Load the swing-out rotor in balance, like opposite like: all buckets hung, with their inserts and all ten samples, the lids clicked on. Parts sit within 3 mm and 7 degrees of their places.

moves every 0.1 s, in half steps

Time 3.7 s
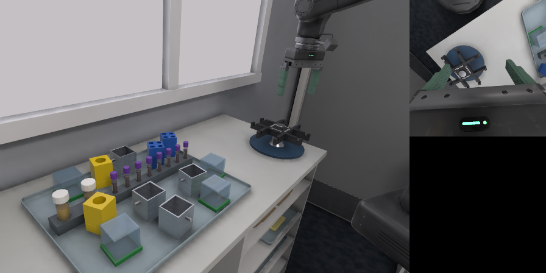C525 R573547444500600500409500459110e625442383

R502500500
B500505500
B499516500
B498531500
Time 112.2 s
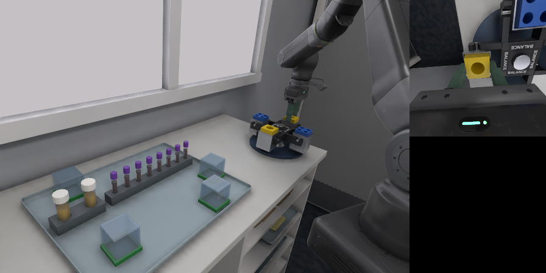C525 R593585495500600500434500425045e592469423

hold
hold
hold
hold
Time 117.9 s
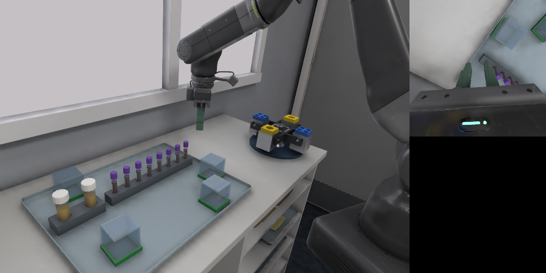C525 R500577436501600500502500400024e551461385

R452512467500494502500
R469508478
R487502488
R499500496500498500500
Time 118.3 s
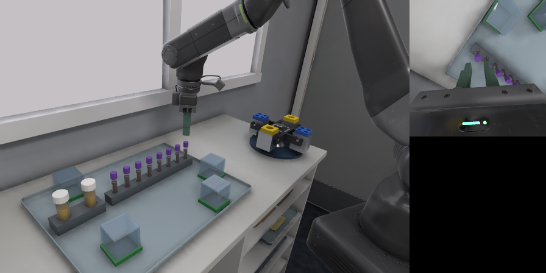C525 R492580431500600500505500400024e547464383

hold
hold
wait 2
R504498501
R506498503
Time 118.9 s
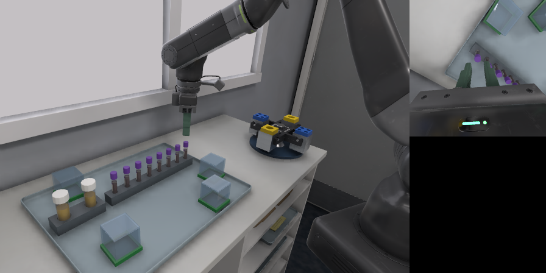C525 R492580432500600500506500400024e547464383

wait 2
R504498499
hold
R504504499
R502516498
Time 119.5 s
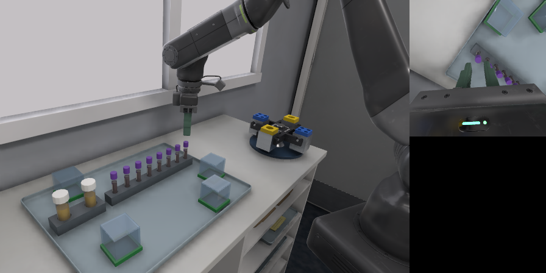C525 R492580432500600500506500400024e547464383

R502528498
R502532498
R504530499
R504526499
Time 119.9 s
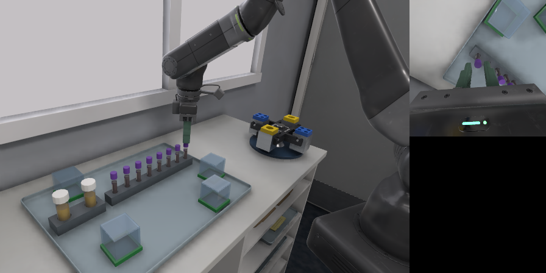C525 R492587432500600500506500400024e544467385

R502520498
R502512500
R502508500
hold
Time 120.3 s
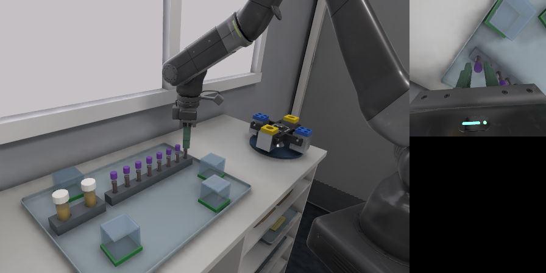C525 R492591432500600500506500400024e542468386

hold
R502498498500500500495
hold
hold
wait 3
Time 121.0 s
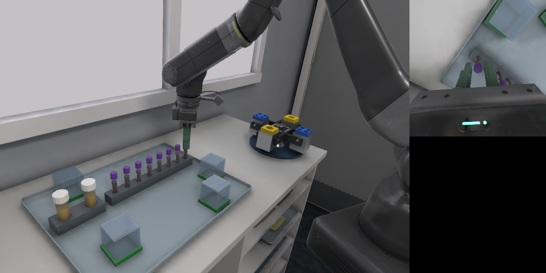C525 R492591432500600500506500400021e542468386

hold
R502498498500500502495
hold
R502498500500500500495
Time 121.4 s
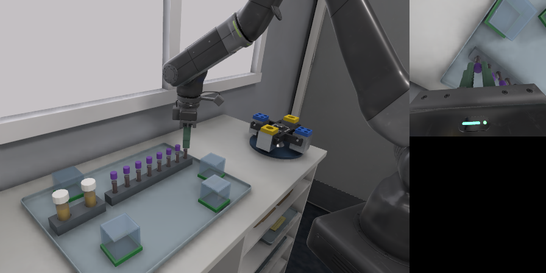C525 R492591432500600500506500400015e542468386

R502498500
R502498498500500500495
hold
hold
hold
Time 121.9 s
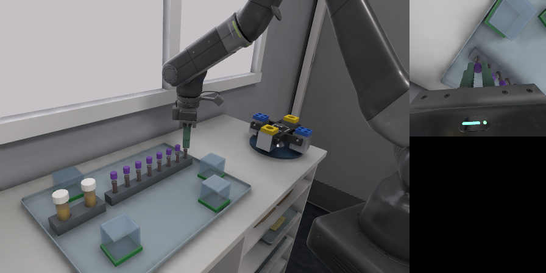C525 R492591431500600500506500400014e542468386

R502482500
R504466501
R504450501
R508440503
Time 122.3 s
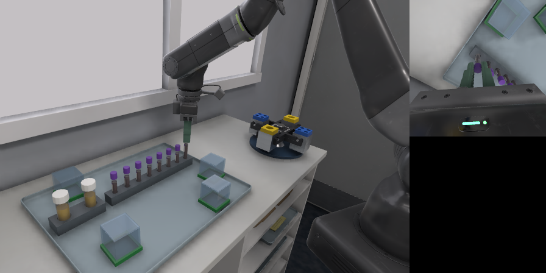C525 R492585432500600500506500400014e545466384

R526442518
R548450537
R566456551
R577460561
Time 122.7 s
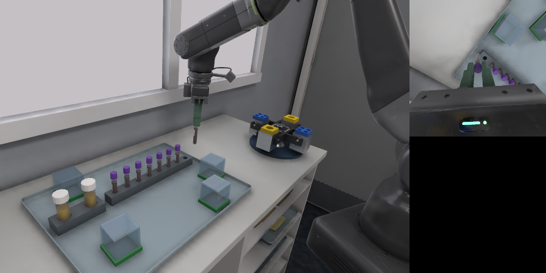C525 R501573439500600500506500400014e554460385

R582464565
R582468565
R584472566
R584474566
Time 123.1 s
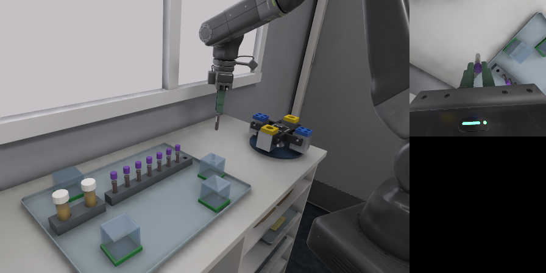C525 R519567453500600500506500400014e564457390

R584476568
R586478568
R586482568
R586484568
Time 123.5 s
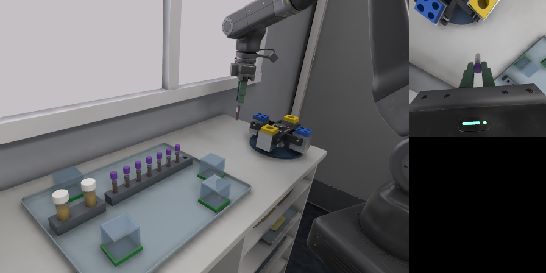C525 R537562468500600500506500400014e572456396

R584488568
R584492568
R579496561
R570502554
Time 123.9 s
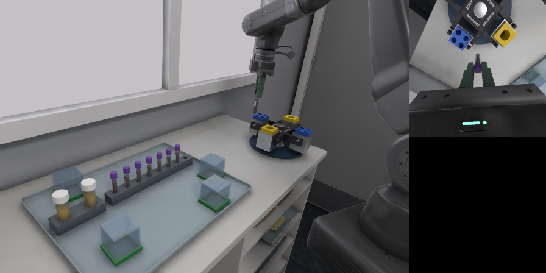C525 R555561483500600500506500400014e578458404

R551506539
R533508525
R515504510
R506500503
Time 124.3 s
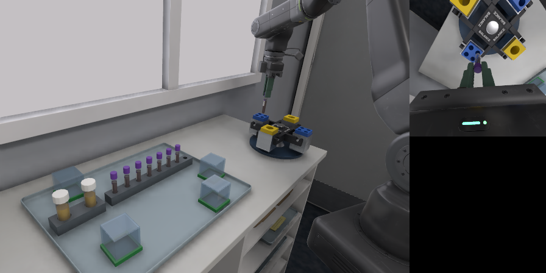C525 R563562489500600500506500400014e581460409

R500498498
hold
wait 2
R498498498
hold
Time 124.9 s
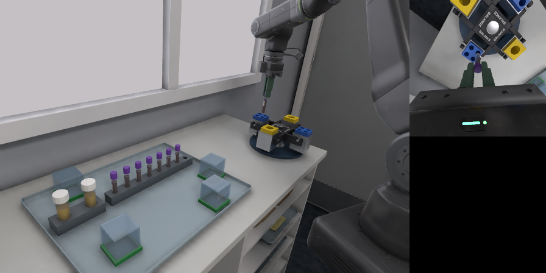C525 R563562489500600500506500400014e581460409

hold
hold
R501508496
R501516496
R500522498
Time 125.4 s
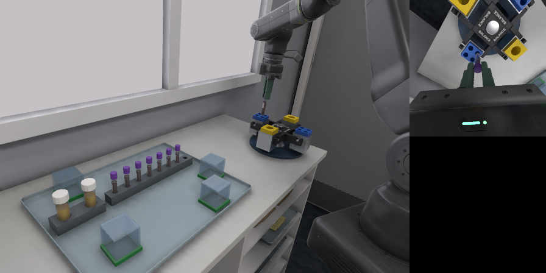C525 R563565489500600500506500400014e580461409

R500522498
R502528498
R500534498
R500538498
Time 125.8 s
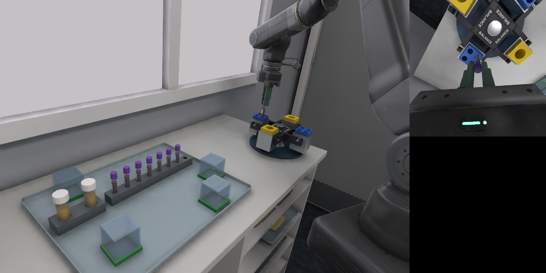C525 R563572489500600500506500400014e579463412

R500536498
R500530498
R500522498
R500512498
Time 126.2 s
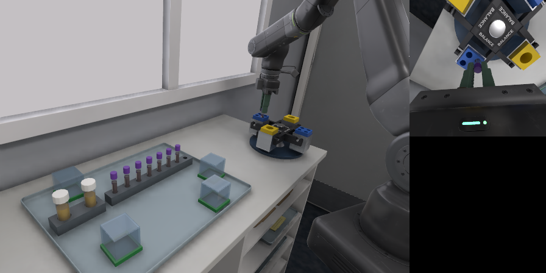C525 R563578489500600500506500400014e578465415

R500506498
hold
R500500498
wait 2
R500498498500500500510
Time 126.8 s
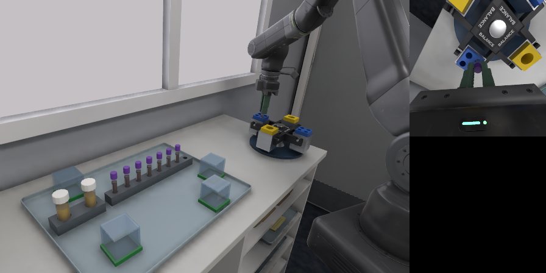C525 R563578489500600500506500400014e578466415

R500498498500500500508
hold
hold
hold
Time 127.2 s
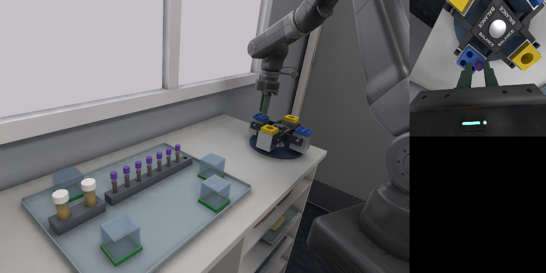C525 R563578489500600500506500400022e578466415

hold
hold
hold
hold
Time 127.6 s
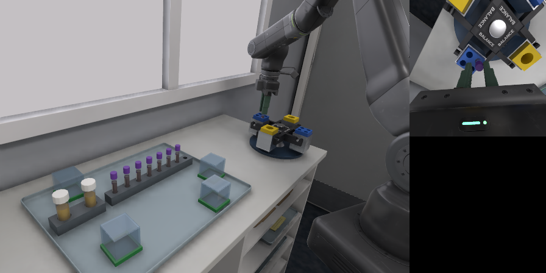C525 R563578489500600500506500400022e578466415

hold
R502484498
R500468498
R489460489
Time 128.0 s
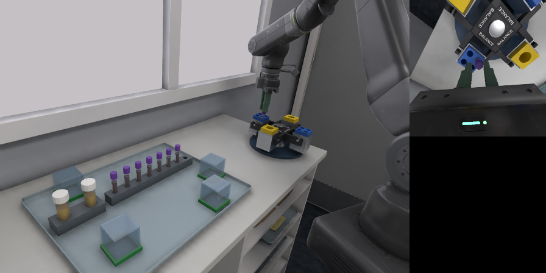C525 R563575489500600500506500400022e579464414

R473462474500500500503
R451472457
R433482441
R422490431
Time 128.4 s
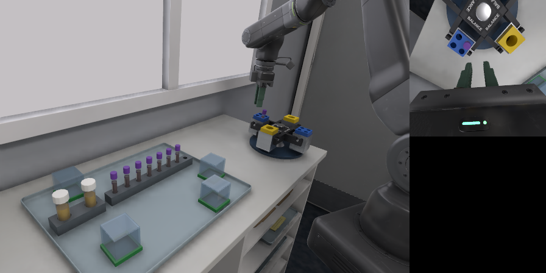C525 R553569481500600500506500400025e576460406

R419496427
R417502426
R417502428
R419506427
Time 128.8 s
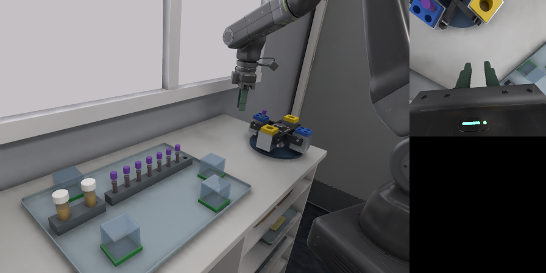C525 R534569465500600500506500400025e569458397

R419508427
R419510427
R417510428
R419512429
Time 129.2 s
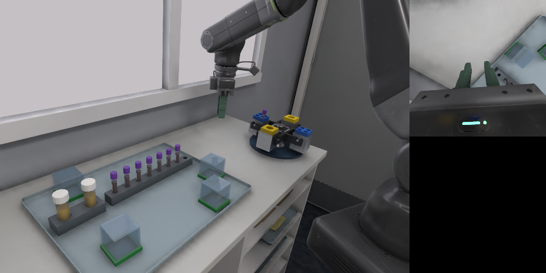C525 R516572450500600500506500400025e561458390

R419514429
R419516429
R421518429
R428520434
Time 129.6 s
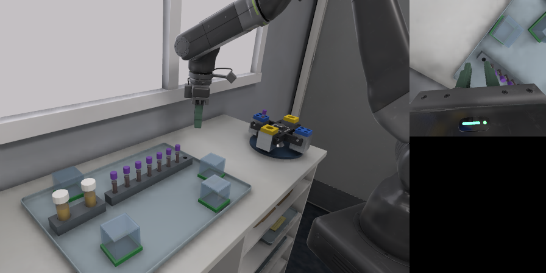C525 R498576434501600500506500400025e551461383

R437518443
R453516457
R471512472
R488506486
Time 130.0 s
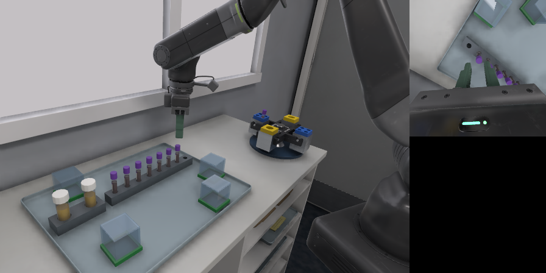C525 R487579425500600500506500400025e545464380

hold
hold
hold
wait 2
R506498501
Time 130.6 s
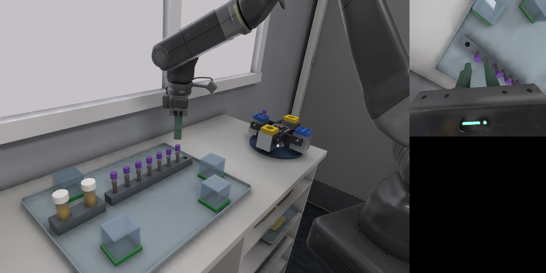C525 R486580424500600500506500400025e544464379

hold
hold
hold
R502512500
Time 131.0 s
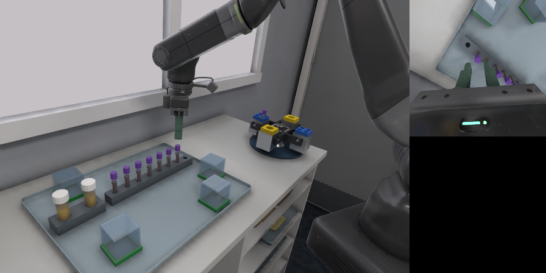C525 R487580425500600500506500400025e545464380

R502524500
R502532500
R502530498
R502528498
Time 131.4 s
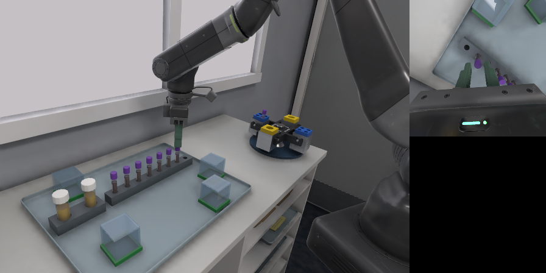C525 R487587425500600500506500400025e542467381

R502522498
R502516498
R502510498
R502506500
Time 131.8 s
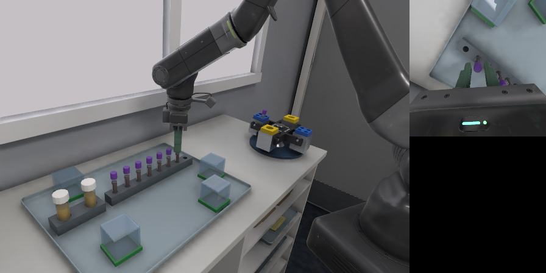C525 R486591425500600500506500400025e540469382

hold
hold
R502496498500500500495
hold
hold
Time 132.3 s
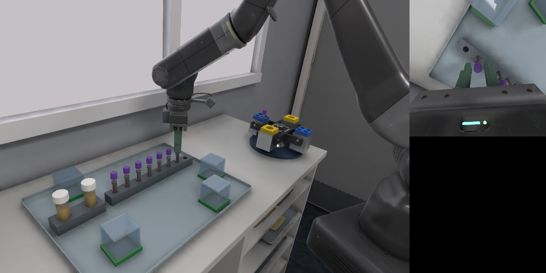C525 R486591425500600500506500400025e539469382

hold
R502498498500500500495
hold
R502498500500500502495
